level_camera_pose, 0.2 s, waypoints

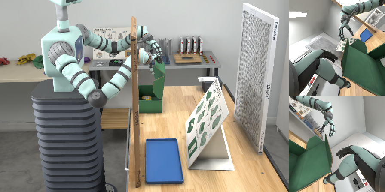R 54 599 1816, 36 87 34, 41 -47 78, 73, tips 13 -3 105, 18 82 105, 3 83 106. L 60 600 2055, 35 87 -35, -37 47 80, 73, tips 13 3 105, 18 -82 105, 4 -82 105. Base. Camera 1821, -1 39 92, 100 2 0
R513650704536587534541453578073t500500500i500500500m500500500 L515650764535587465463547580073t500500500i500500500m500500500 B500500500

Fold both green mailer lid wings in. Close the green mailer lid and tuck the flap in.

R521656705538586535541451577073t500500501m500501500 L523656762536586464463549579073m500499500
